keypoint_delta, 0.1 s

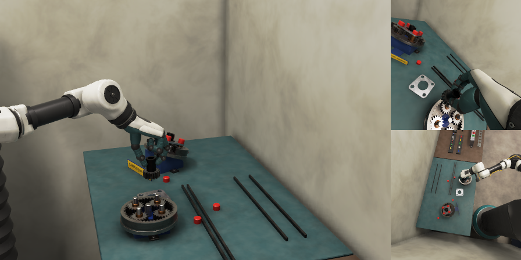R -122 485 1163, 5 100 2, 88 -5 48, 17, tips 15 32 124, 24 65 125, 5 64 125, -10 43 56, -22 42 51. Base. Camera 1491, 0 33 94, 100 1 0

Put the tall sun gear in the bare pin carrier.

R502500501512500506486502492t503527489i498485495m500487494r500500500l500500500 B513496452
